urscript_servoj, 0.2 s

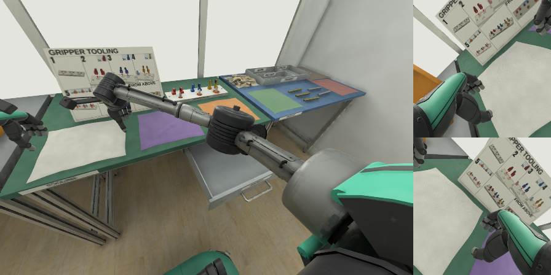R joints 84 2 -70 57 39 -69 45, 680 57 889, 3 -1 -100, 99 14 3, 54, tips 15 12 124, 21 82 125, 4 81 125, -12 82 122, -28 84 109. L joints 60 36 -26 75 45 -75 4, 674 308 898, 1 0 -100, -99 14 -1, 54, tips 15 -13 124, 21 -81 126, 4 -82 125, -12 -82 121, -28 -83 109. Torso joints 208. Base. Head -26 35. Camera 152 -38 1260, 62 -36 -70, -43 -90 7
servoj([1.4664, 0.0392, -1.2212, 0.9884, 0.6831, -1.2039, 0.7887]) # right
rq_move(112) # right
set_thumb([0.015, 0.012, 0.124]) # right
set_index([0.021, 0.082, 0.125]) # right
set_middle([0.004, 0.081, 0.125]) # right
set_ring([-0.012, 0.082, 0.122]) # right
set_little([-0.028, 0.084, 0.109]) # right
servoj([1.0453, 0.6303, -0.4570, 1.3123, 0.7796, -1.3027, 0.0667]) # left
rq_move(112) # left
set_thumb([0.015, -0.013, 0.124]) # left
set_index([0.021, -0.081, 0.126]) # left
set_middle([0.004, -0.082, 0.125]) # left
set_ring([-0.012, -0.082, 0.121]) # left
set_little([-0.028, -0.083, 0.109]) # left
set_torso([0.208])
set_base([0.000, 0.000, 0.0000])
set_head([-0.4517, 0.6193])

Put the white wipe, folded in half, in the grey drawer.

servoj([1.5221, -0.1168, -1.2814, 0.6954, 0.7721, -1.0887, 0.7176]) # right
rq_move(111) # right
set_index([0.021, 0.081, 0.125]) # right
set_little([-0.028, 0.084, 0.110]) # right
servoj([1.0756, 0.5959, -0.4722, 1.1853, 0.7710, -1.2451, 0.0117]) # left
set_thumb([0.015, -0.012, 0.124]) # left
